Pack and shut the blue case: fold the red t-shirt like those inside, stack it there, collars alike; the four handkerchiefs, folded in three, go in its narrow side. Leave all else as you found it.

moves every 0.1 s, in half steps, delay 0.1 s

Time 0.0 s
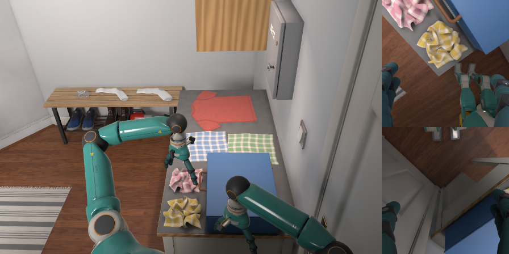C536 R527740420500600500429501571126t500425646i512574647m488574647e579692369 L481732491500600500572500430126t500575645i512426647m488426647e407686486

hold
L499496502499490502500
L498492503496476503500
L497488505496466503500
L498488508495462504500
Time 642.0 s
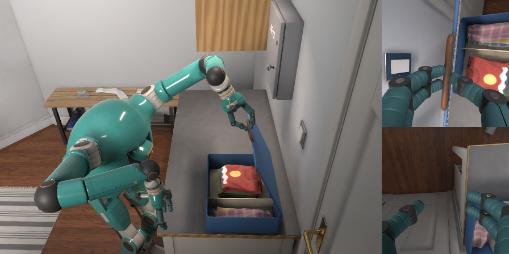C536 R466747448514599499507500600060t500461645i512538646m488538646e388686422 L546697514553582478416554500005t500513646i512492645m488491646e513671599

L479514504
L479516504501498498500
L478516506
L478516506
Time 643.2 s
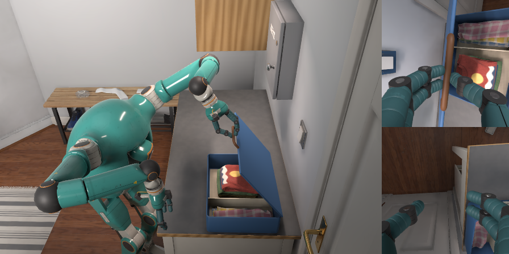C536 R466747448514599499507500600060t500461645i512538646m488538646e388686422 L532705515556580478418557499005t500513646i512492646m488491646e513671601

L481518505501498498500e497494501
L481518505
L481516505
L482516504500500500500
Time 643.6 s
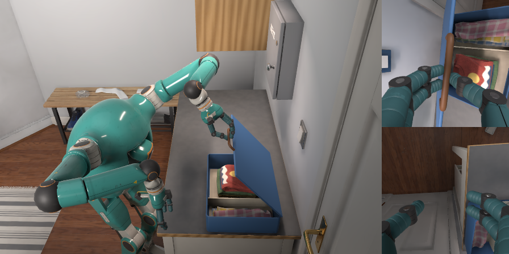C536 R466747448514599499507500600060t500461645i512538646m488538646e388686423 L528709515557579478419558499004t500513645i512491646m488491646e513670601

L489510503
L496504503
hold
hold
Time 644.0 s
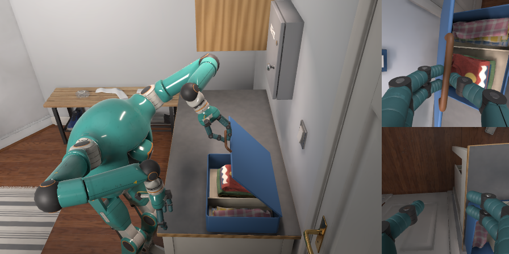C536 R466747449514599499507500600060t500461645i512538646m488538646e388686422 L525711516557579478419558499004t500512645i512491647m488491646e513671601

L492508502
L485514503501500498500
L482518504
L483520502499498497500
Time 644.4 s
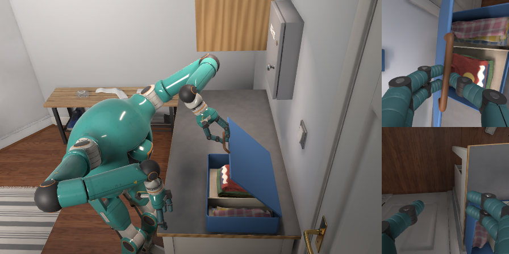C536 R466747449514599499507500600060t500461645i512538646m488538646e388686422 L523713516557579478419559499004t500512645i512491647m488491646e513671600

L483520502
L482520504t500489495i500508497
L485520503
L485520503501500498500
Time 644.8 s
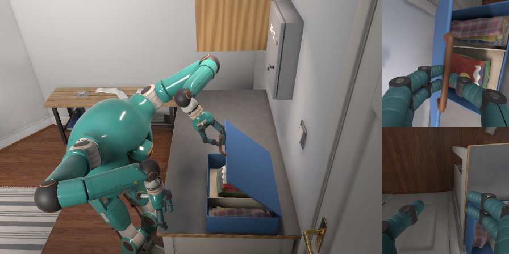C536 R466747448514599499507500600060t500461645i512538646m488538646e388686422 L519717516558578478420560498003t500511644i512491647m488491646e514671599

L485520503
L485520503
L485522503499500497500
L485522503
